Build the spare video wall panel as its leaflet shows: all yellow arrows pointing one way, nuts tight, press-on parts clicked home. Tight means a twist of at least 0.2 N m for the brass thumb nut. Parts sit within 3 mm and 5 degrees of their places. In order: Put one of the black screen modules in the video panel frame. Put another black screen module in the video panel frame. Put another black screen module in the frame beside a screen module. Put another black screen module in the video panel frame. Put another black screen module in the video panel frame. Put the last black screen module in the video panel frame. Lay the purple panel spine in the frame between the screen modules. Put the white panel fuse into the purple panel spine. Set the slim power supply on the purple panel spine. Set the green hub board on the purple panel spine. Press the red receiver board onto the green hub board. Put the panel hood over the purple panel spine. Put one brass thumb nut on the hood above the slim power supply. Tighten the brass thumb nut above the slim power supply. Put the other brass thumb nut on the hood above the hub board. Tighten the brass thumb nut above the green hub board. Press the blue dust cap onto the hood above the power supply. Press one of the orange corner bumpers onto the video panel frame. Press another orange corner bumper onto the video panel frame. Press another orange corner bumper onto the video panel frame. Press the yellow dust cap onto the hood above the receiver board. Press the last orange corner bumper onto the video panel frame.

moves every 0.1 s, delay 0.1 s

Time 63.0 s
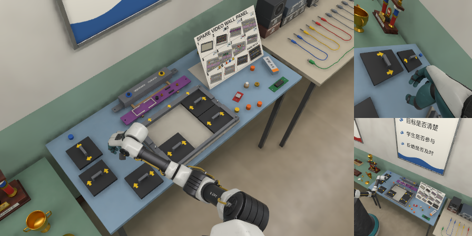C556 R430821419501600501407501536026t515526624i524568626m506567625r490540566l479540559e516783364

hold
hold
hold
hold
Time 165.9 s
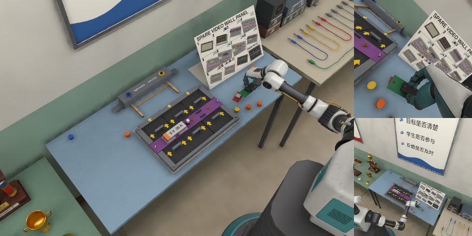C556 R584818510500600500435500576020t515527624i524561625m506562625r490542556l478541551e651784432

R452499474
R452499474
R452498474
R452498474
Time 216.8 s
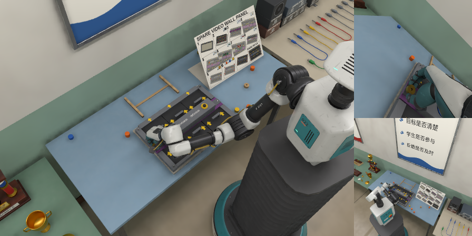C556 R471829434500600499445501584018t515529624i523562625m506561625r490543556l478542551e562794432

R501498499501558500500
R501498499501539500500
R501498499501517500500t503520494i499492498
hold
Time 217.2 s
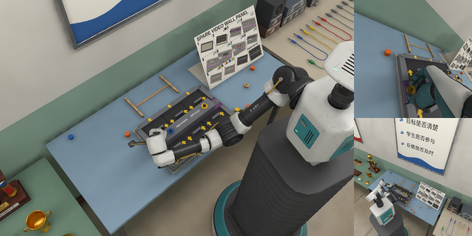C556 R471829434500600500498500600018t514529624i523562625m506561625r490543556l478542551e551786424

hold
R500498499500494500500t503516496i499494498m499491496
R500497499500486500500t501506499i499498500m500497499
R500498499500468500500t500499500i500501500m500501500
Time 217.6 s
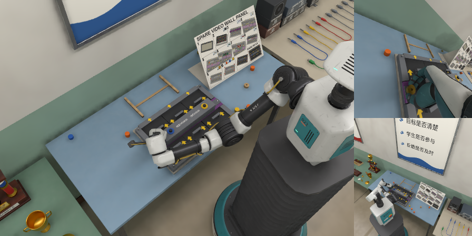C556 R471828434500600500490500599019t516528625i523563625m506561625r490543556l478542551e552788425

R500498499499451500500t499497500i500502500m501503500
R501498500500443500500t499495500i500504500m500505500
R501498500500441501500
R502498499500440501500t500498500
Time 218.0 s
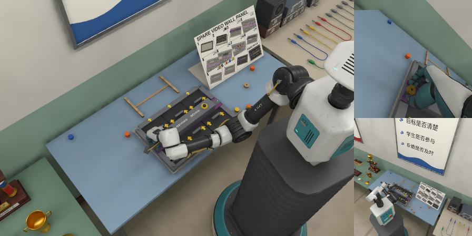C556 R471829434501600500423501564028t515524625i523567625m506566625r490543556l478542551e566796438

R502498499499441501500i500501500m500503500r500498504l500498504
R501498499499443500500t500501500i500501500l500499503
R501498500499445500500r500498507l501498506
R501498499499448500500i500501500r500500504l501500503
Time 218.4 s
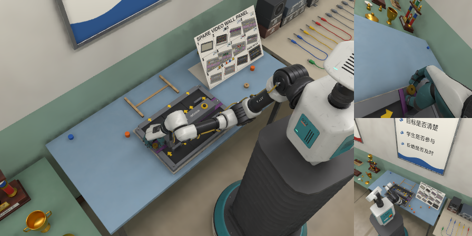C556 R471828434501600501401501486030t515524625i523568625m506569625r490541560l478540555e570794460

R501498499499450500500r500500504l500500503
R501498500499452500500l500500502
R501498500499453500500r500500502
R501498500499453499500
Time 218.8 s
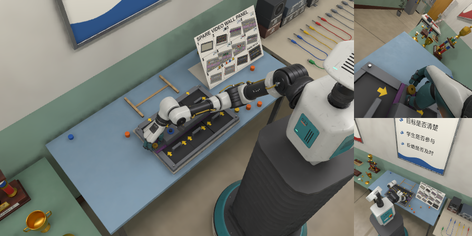C556 R471829434500600501434501425030t515524625i523569625m506569625r490541564l478540558e562785473

R500498500499452499500r500499501l500500501
R500498500499451499500r500499501
R501498499499452499500
R501497499500452500500l501499501
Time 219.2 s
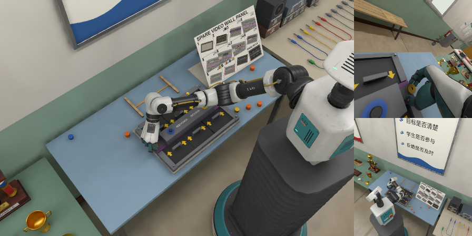C556 R471829434500600500497500400030t515524625i523569625m506569625r490540566l478540559e547779465

R501497499500455500500
R502497498500471499500
hold
R503497500501498499500
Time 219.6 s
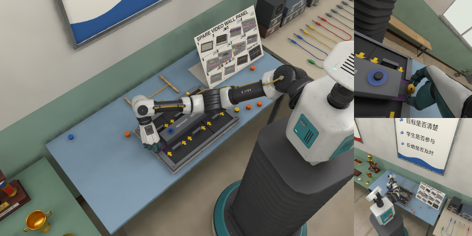C556 R470829433500600500539500408030t515524625i523569625m506569625r490540566l479539560e536772453

hold
R502498500
Rt500506500i500495500m500495500
R502498499500501500500
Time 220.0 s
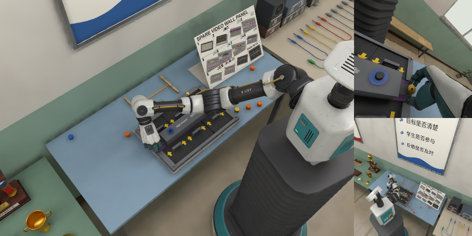C556 R471828434500600500539500408027t515525625i523568625m506568625r490540566l479539560e536772453

R502498499500503500500t500506500i500495500m500495500
R502498500500506500500t500501500i500495500m500495500
R502498500500517500500t501510497i500495498m500496498r500500499l500500499
R502499500501533501500t503521493i499491497m500493496r500500497l500500497
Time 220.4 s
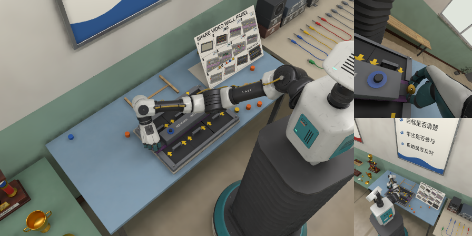C556 R471828433501600500528500404020t514528625i524563626m506563625r490540566l479539560e539774456

R502499501500545501500t504527490i498489496m499491495l501500497
R502498500499548500500i498488496m499490496r500500497
R502498499499548500500t505526490i498486495m499488495r500500497l501501497
R502498498500548500500
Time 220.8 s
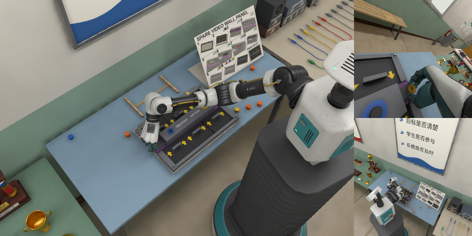C556 R471829434501600500463501407017t513531624i524564625m506563624r490540562l479539556e555782471

R502498498500548501500r500500497l500500498
R501498498500548501500t506525490r500501497l500500498
R501498498500549501500
R501498499500551501500
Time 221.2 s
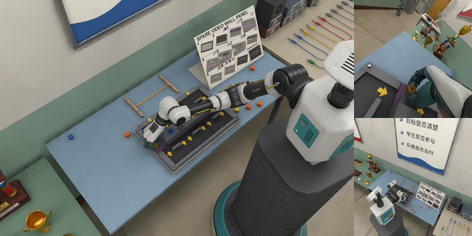C556 R471829434501600500412501453017t513531624i525563625m505563624r490541558l479540553e567790470

R501498499501554500500t507526491r500501498l500501498
R500498499501556500500
R500498498501558500500
R500498498501560500500t505525490i497486495m500490496r499501499l500501499
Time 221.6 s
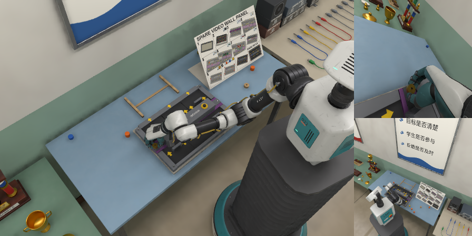C556 R471829434501600499404501529017t515531624i525564625m505562624r490541557l478541551e570797449

R500498499502561500500
R500498499502560500500t505524491m500491497r500502499
R500498499501560500500
R500498499501560500500t505526490m500491496r500501500
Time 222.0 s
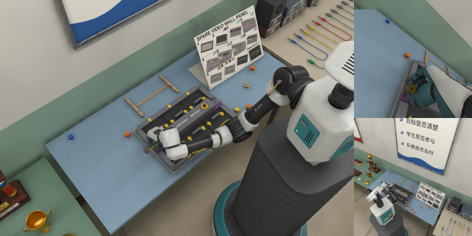C556 R471829433500600499461501592017t515531624i524563625m506562625r490543556l478542551e559793429

R500497500502543499500
R500497500501520499500
hold
hold
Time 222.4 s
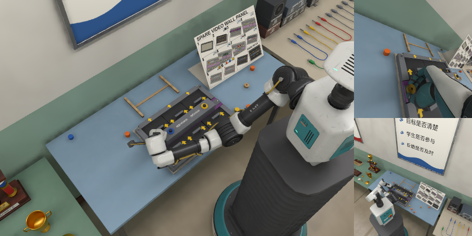C556 R471829433500600499498501600017t514531624i524563625m506562624r490543556l478542551e551786424

R500497500501495500500t505523492i497487496m500492497
R500498500501486500500t502511497i499494498m500496498
R500498500500468500500t499500500i501500500m500501500
R500498500500451500500t499498500i501502500m500503500
